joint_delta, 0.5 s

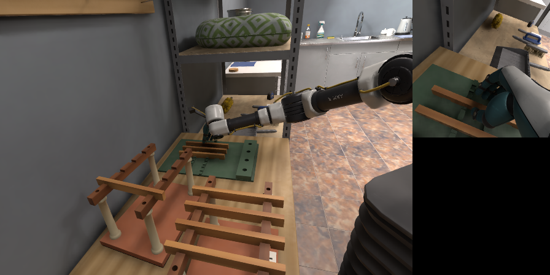R joints 1 62 60 22 -67 120, 289 -815 61, 30 -22 -93, -58 -82 0, 24, tips 15 27 124, 21 66 126, 4 66 126, -12 66 121, -27 68 109. Torso joints 353. Base. Camera 559 104 583, -25 -84 -47, -94 33 -9

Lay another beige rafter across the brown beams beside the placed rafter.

R549453438447533476501t500500500m500500499r500500500l500499500 B500500500
